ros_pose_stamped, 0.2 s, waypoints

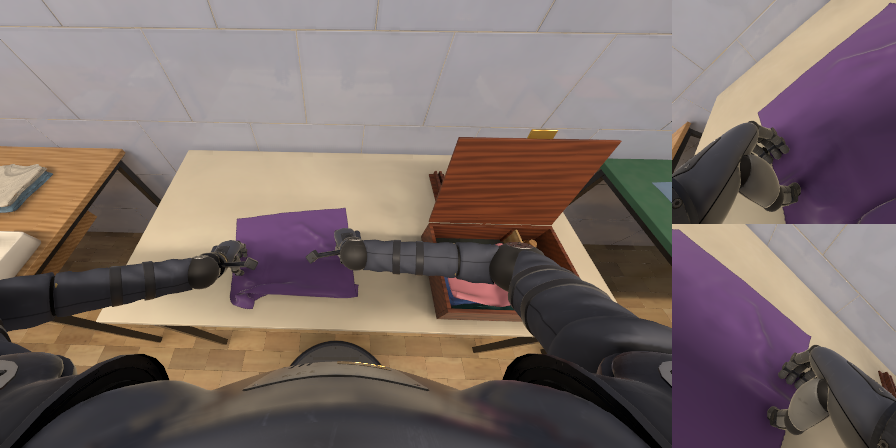R 459 -18 15, 0 0 -100, 99 12 0, 42, tips 15 17 124, 21 74 126, 4 74 125, -13 73 122, -28 77 109. L 420 296 15, 0 0 -100, -99 -12 0, 44, tips 15 -17 124, 21 -76 125, 4 -76 125, -13 -75 122, -28 -78 109. Base. Head 0 57. Camera 119 0 709, 54 0 -84, 0 -100 0
right_pose: {position: {x: 0.4588, y: -0.0177, z: 0.0149}, orientation: {x: -0.662, y: -0.749, z: -0.001, w: 0.001}}
right_gripper: {position: 0.0419}
right_thumb: {thumb_x: 0.0147, thumb_y: 0.0170, thumb_z: 0.1244}
right_index: {index_x: 0.0211, index_y: 0.0744, index_z: 0.1256}
right_middle: {middle_x: 0.0040, middle_y: 0.0736, middle_z: 0.1250}
right_ring: {ring_x: -0.0129, ring_y: 0.0731, ring_z: 0.1219}
right_little: {little_x: -0.0278, little_y: 0.0773, little_z: 0.1095}
left_pose: {position: {x: 0.4199, y: 0.2956, z: 0.0146}, orientation: {x: 0.748, y: -0.663, z: 0.001, w: 0.000}}
left_gripper: {position: 0.0441}
left_thumb: {thumb_x: 0.0148, thumb_y: -0.0170, thumb_z: 0.1240}
left_index: {index_x: 0.0213, index_y: -0.0765, index_z: 0.1251}
left_middle: {middle_x: 0.0040, middle_y: -0.0757, middle_z: 0.1247}
left_ring: {ring_x: -0.0129, ring_y: -0.0751, ring_z: 0.1219}
left_little: {little_x: -0.0276, little_y: -0.0778, little_z: 0.1094}
base: {forward: 0.0000, left: 0.0000, turn_left: 0.000}
head: {pan: -0.001, tilt: 0.999}

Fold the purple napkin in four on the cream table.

right_pose: {position: {x: 0.4581, y: -0.0184, z: 0.0116}, orientation: {x: -0.662, y: -0.749, z: 0.002, w: 0.002}}
right_gripper: {position: 0.0335}
right_thumb: {thumb_x: 0.0148, thumb_y: 0.0203, thumb_z: 0.1244}
right_index: {index_x: 0.0211, index_y: 0.0684, index_z: 0.1256}
right_middle: {middle_x: 0.0040, middle_y: 0.0699, middle_z: 0.1250}
right_ring: {ring_x: -0.0129, ring_y: 0.0671, ring_z: 0.1219}
right_little: {little_x: -0.0278, little_y: 0.0733, little_z: 0.1095}
left_pose: {position: {x: 0.4196, y: 0.2964, z: 0.0124}, orientation: {x: 0.748, y: -0.663, z: -0.002, w: 0.002}}
left_gripper: {position: 0.0374}
left_thumb: {thumb_x: 0.0148, thumb_y: -0.0202, thumb_z: 0.1240}
left_index: {index_x: 0.0213, index_y: -0.0725, index_z: 0.1251}
left_middle: {middle_x: 0.0040, middle_y: -0.0718, middle_z: 0.1247}
left_ring: {ring_x: -0.0129, ring_y: -0.0691, ring_z: 0.1219}
left_little: {little_x: -0.0277, little_y: -0.0738, little_z: 0.1094}
